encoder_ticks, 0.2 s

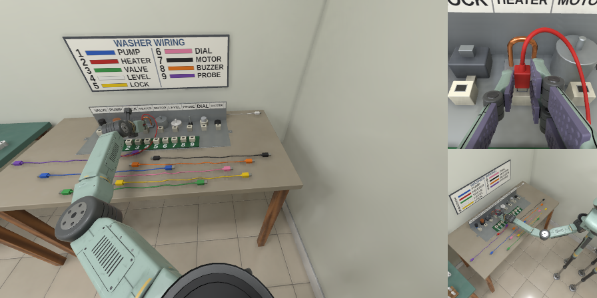R joints -58 78 76 54 97 33 12, 1010 356 65, 88 -1 -47, 0 -100 1, 17. Torso joints 600. Base. Head -5 42. Camera 239 -7 554, 74 -6 -67, -9 -100 0
1384,2935,2915,2661,3147,2420,2189,17,600,0,0,2048,1992,2525

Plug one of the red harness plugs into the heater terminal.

1384,2932,2916,2659,3146,2420,2192,0,600,0,0,2048,1990,2525
